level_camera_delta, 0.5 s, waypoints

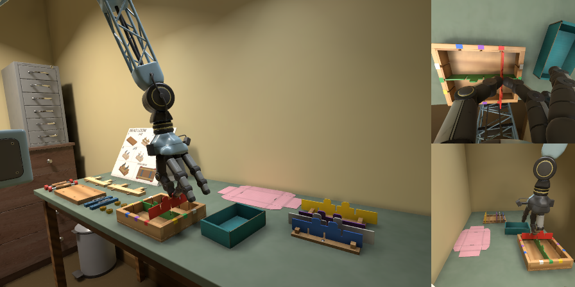R -137 222 674, 11 99 -5, 78 -11 -62, 0, tips 0 -12 175, 30 100 174, 0 8 177, -30 100 174. Base. Camera 1122, -1 13 99, 100 5 0

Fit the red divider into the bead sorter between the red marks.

R498509499496500503500t500512494i500500500m500480490r500500500 B500500500
